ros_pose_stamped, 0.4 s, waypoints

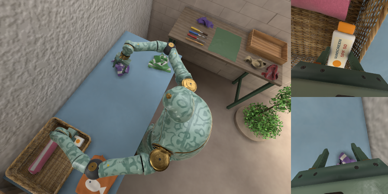R 601 -241 220, 23 37 -90, 97 0 25, 72. L 625 346 83, 0 -7 -100, 0 -100 7, 58. Base. Camera 219 326 1148, 9 -43 -90, -90 -43 12
right_pose: {position: {x: 0.6014, y: -0.2414, z: 0.2199}, orientation: {x: -0.671, y: -0.706, z: -0.221, w: 0.045}}
right_gripper: {position: 0.0724}
left_pose: {position: {x: 0.6245, y: 0.3456, z: 0.0834}, orientation: {x: 0.999, y: -0.001, z: 0.001, w: 0.033}}
left_gripper: {position: 0.0577}
base: {forward: 0.0000, left: 0.0000, turn_left: 0.000}

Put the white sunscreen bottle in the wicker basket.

right_pose: {position: {x: 0.6011, y: -0.2418, z: 0.2200}, orientation: {x: -0.671, y: -0.706, z: -0.221, w: 0.045}}
left_pose: {position: {x: 0.6215, y: 0.3460, z: 0.0479}, orientation: {x: 0.999, y: -0.001, z: 0.000, w: 0.033}}
left_gripper: {position: 0.0527}
base: {forward: 0.0000, left: 0.0002, turn_left: 0.000}
